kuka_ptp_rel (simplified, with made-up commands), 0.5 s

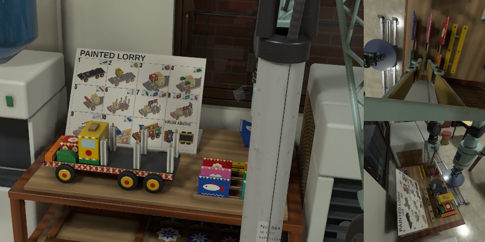R joints -17 32 119 0 29 107, 651 194 97, 0 0 -100, 100 0 0, 20. Torso joints 154. Camera -606 243 756, 91 12 -40, 15 -99 4

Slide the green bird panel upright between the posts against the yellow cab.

PTP_REL {A1 0.00, A2 0.02, A3 -0.03, A4 0.03, A5 0.09, A6 -0.03}
GRIP(0.0)
